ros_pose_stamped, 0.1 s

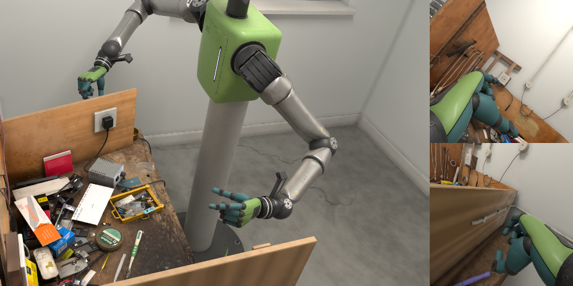R 490 -129 174, 14 49 -86, 78 48 40, 20, tips 16 22 107, 17 71 108, 6 44 74, -10 40 66, -21 39 60. L 297 519 281, 84 -54 3, -49 -78 -38, 72, tips 15 12 123, 16 -105 124, 6 -44 74, -10 -40 66, -21 -39 60. Camera 765 1231 1128, -41 -68 -61, -90 39 17
right_pose: {position: {x: 0.4896, y: -0.1286, z: 0.1741}, orientation: {x: -0.441, y: -0.858, z: -0.258, w: 0.053}}
right_gripper: {position: 0.0203}
right_thumb: {thumb_x: 0.0164, thumb_y: 0.0223, thumb_z: 0.1065}
right_index: {index_x: 0.0167, index_y: 0.0714, index_z: 0.1077}
right_middle: {middle_x: 0.0062, middle_y: 0.0436, middle_z: 0.0739}
right_ring: {ring_x: -0.0098, ring_y: 0.0401, ring_z: 0.0659}
right_little: {little_x: -0.0215, little_y: 0.0391, little_z: 0.0597}
left_pose: {position: {x: 0.2975, y: 0.5191, z: 0.2813}, orientation: {x: 0.618, y: -0.323, z: 0.714, w: 0.064}}
left_gripper: {position: 0.0718}
left_thumb: {thumb_x: 0.0151, thumb_y: 0.0123, thumb_z: 0.1230}
left_index: {index_x: 0.0156, index_y: -0.1054, index_z: 0.1238}
left_middle: {middle_x: 0.0059, middle_y: -0.0436, middle_z: 0.0744}
left_ring: {ring_x: -0.0100, ring_y: -0.0398, ring_z: 0.0663}
left_little: {little_x: -0.0209, little_y: -0.0388, little_z: 0.0599}

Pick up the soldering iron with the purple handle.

right_pose: {position: {x: 0.4914, y: -0.1290, z: 0.1612}, orientation: {x: -0.399, y: -0.893, z: -0.208, w: 0.015}}
right_gripper: {position: 0.0202}
right_thumb: {thumb_x: 0.0171, thumb_y: 0.0217, thumb_z: 0.1062}
right_index: {index_x: 0.0169, index_y: 0.0711, index_z: 0.1072}
right_middle: {middle_x: 0.0055, middle_y: 0.0436, middle_z: 0.0739}
right_ring: {ring_x: -0.0099, ring_y: 0.0404, ring_z: 0.0666}
right_little: {little_x: -0.0212, little_y: 0.0389, little_z: 0.0601}
left_pose: {position: {x: 0.2973, y: 0.5191, z: 0.2813}, orientation: {x: 0.618, y: -0.323, z: 0.714, w: 0.064}}
left_thumb: {thumb_x: 0.0150, thumb_y: 0.0119, thumb_z: 0.1231}
left_index: {index_x: 0.0158, index_y: -0.1056, index_z: 0.1242}
left_middle: {middle_x: 0.0059, middle_y: -0.0436, middle_z: 0.0743}
left_ring: {ring_x: -0.0100, ring_y: -0.0400, ring_z: 0.0660}
left_little: {little_x: -0.0206, little_y: -0.0387, little_z: 0.0599}
